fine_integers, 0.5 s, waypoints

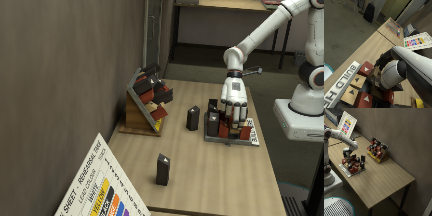R 422 186 90, -2 0 -100, 4 100 0, 34, tips 22 39 177, 34 94 178, 9 94 178, -14 61 79, -31 60 72. Base. Camera 724 1580 814, 1 -90 -44, -100 -4 6
42198,18637,8950,-590,-31238,-30,3355,2196,3899,17651,3370,9415,17776,898,9353,17801,-1413,6139,7945,-3118,5968,7222,0,0,0

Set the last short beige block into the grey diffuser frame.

42143,18680,6206,-605,-31228,-21,1888,2500,7470,16450,3134,7727,17289,795,7404,17018,-1432,6177,7910,-3063,5965,7226,-8,-17,0
